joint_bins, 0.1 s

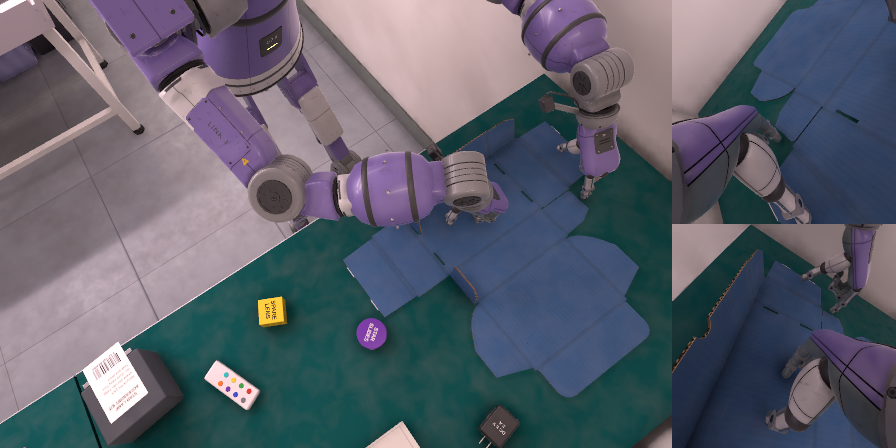R joints 80 0 -59 68 51 -78 -19, 514 103 25, -7 -25 -97, 29 92 -26, 32, tips 15 13 124, 15 77 125, 6 43 74, -10 40 66. L joints 69 48 -42 78 56 -64 -6, 581 336 22, -12 16 -98, -92 34 17, 65, tips 15 8 124, 15 -101 125, 6 -43 74, -10 -40 66. Torso joints 425. Base. Camera 674 -244 830, -36 15 -92, 61 79 -10

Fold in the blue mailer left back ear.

128 128 128 128 128 128 128 103 128 128 128 128 129 127 128 128 128 128 128 128 127 127 129 129 129 128 129 173 128 128 128 128 128 128 128 128 128 128 128 128 128 128 128 128
